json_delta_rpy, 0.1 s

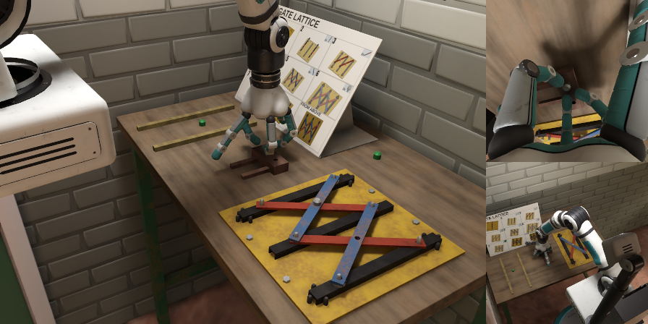R 564 150 29, 1 0 -100, 23 -97 0, 26, tips 0 -21 132, 112 -36 129, 13 17 133, -12 17 132, -113 -36 129. Base. Camera 40 -538 512, 48 71 -52, 83 -56 0

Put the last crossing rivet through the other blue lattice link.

{"arm": {"position": {"x": 0.4, "y": -0.1, "z": -1.8}}}
